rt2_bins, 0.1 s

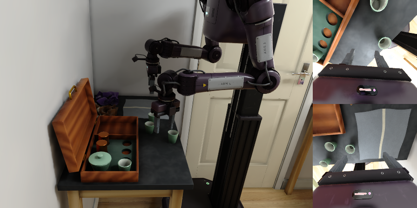R 357 -115 167, 0 0 -100, 0 -100 0, 110. L 321 192 104, 1 0 -100, -87 -50 -1, 61. Base. Camera 454 1040 600, -10 -90 -41, -99 8 6

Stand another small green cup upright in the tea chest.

0 128 128 128 128 128 128 0 119 118 128 128 128 128 103 128 128 128
